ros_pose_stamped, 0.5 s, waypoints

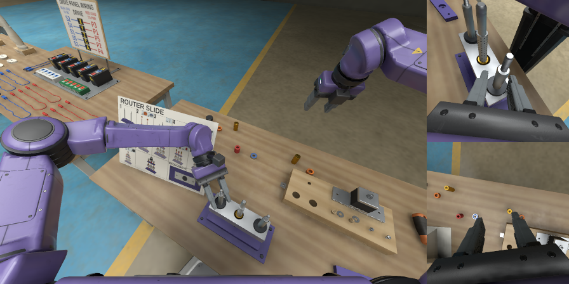R 546 -331 313, 34 -6 -94, -17 -99 0, 50. L 309 -22 140, -69 -34 -63, -44 90 -1, 37. Base. Head 0 50. Camera 127 0 635, 64 0 -77, 0 -100 0
right_pose: {position: {x: 0.5457, y: -0.3312, z: 0.3129}, orientation: {x: 0.981, y: -0.085, z: 0.173, w: 0.015}}
right_gripper: {position: 0.0505}
left_pose: {position: {x: 0.3088, y: -0.0217, z: 0.1397}, orientation: {x: 0.203, y: -0.881, z: 0.099, w: 0.416}}
left_gripper: {position: 0.0366}
base: {forward: 0.0000, left: 0.0000, turn_left: 0.000}
head: {pan: -0.001, tilt: 0.872}

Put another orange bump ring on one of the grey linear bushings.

right_pose: {position: {x: 0.5708, y: -0.3774, z: 0.2260}, orientation: {x: 0.949, y: 0.182, z: 0.252, w: -0.061}}
right_gripper: {position: 0.0475}
left_pose: {position: {x: 0.3550, y: 0.0241, z: 0.1752}, orientation: {x: 0.358, y: -0.843, z: 0.142, w: 0.375}}
left_gripper: {position: 0.0506}
base: {forward: 0.0001, left: 0.0000, turn_left: 0.000}
